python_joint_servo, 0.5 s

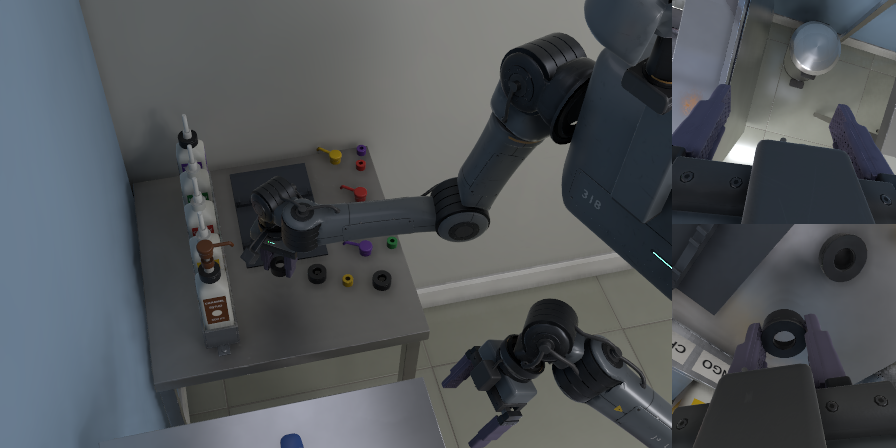R joints 7 7 30 82 53 -93 64, 357 -530 824, 0 -1 -100, -54 84 -1, 38. L joints 12 19 -57 132 -1 -100 45, 349 -2 1034, 47 -15 -87, -30 -96 0, 94. Torso joints 536. Base. Camera 864 371 2243, -36 -51 -78, -81 58 0
right.servo_j([0.119, 0.125, 0.531, 1.439, 0.924, -1.622, 1.108])
right.gripper.move(0.038)
left.servo_j([0.203, 0.323, -0.996, 2.297, -0.022, -1.744, 0.780])
left.gripper.move(0.094)
torso.move(0.536)
base.move(0.000, 0.000, 0.000)

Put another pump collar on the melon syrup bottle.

right.servo_j([0.181, 0.386, 0.535, 1.474, 0.740, -1.913, 0.919])
right.gripper.move(0.028)
left.servo_j([0.204, 0.323, -0.996, 2.297, -0.023, -1.744, 0.781])
